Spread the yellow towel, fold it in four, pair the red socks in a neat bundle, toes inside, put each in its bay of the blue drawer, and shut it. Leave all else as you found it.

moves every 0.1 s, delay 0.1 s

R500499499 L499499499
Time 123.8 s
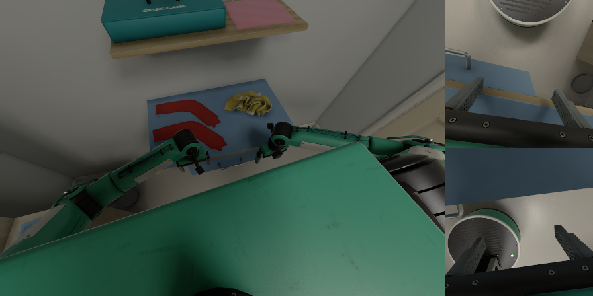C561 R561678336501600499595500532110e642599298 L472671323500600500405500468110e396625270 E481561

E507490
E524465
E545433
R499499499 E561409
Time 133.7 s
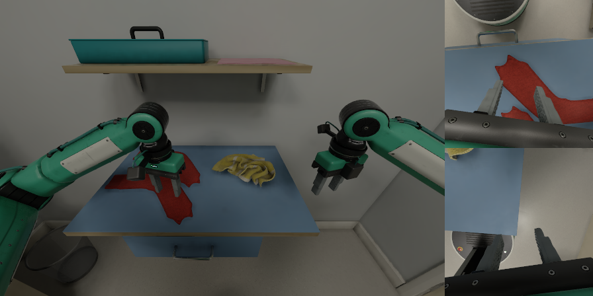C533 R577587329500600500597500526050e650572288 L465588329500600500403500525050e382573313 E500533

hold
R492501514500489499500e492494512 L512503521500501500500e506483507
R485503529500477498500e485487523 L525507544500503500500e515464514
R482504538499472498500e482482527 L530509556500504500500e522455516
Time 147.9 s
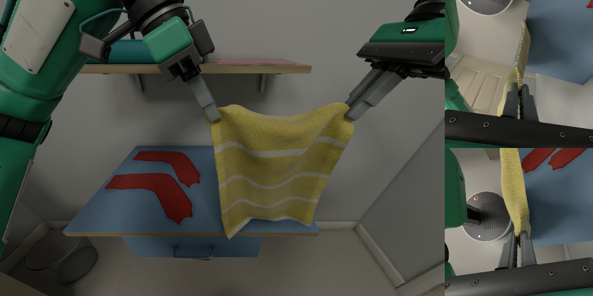C533 R557521314455590499496499600007e645535289 L501521314545590502492502600004e402529319 E500533

R501465485499503502500 L499465485
R500487494 L499488494501502499500
hold
hold
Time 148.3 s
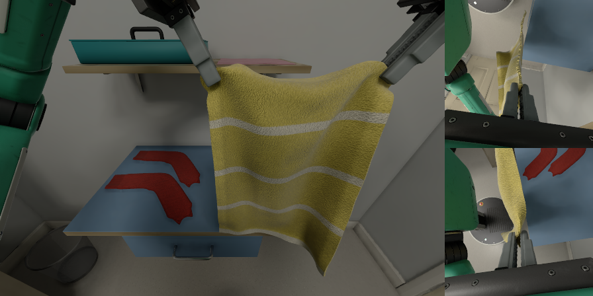C533 R558509309453588500500500600007e643528289 L501509309547588500499500600004e406521318 E500533

L499500499500501500500
L499499498
R498499498
R498500498
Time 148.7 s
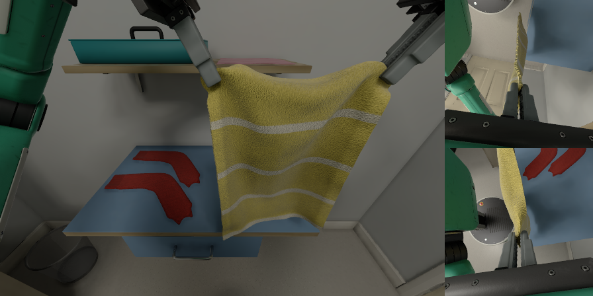C533 R558509309453588500500500600007e643528289 L501509309547588500500500600004e406521318 E500533

hold
hold
hold
hold
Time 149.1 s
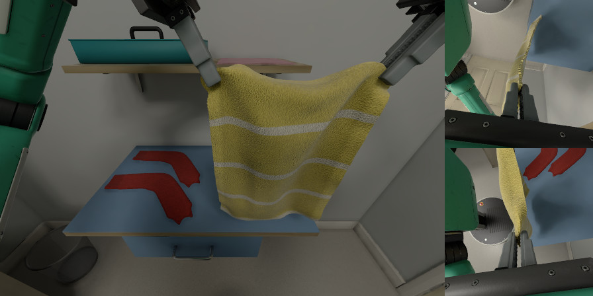C533 R557509309453588500500500600007e643528289 L501509309547588500500500600004e406521317 E500533

hold
hold
hold
hold
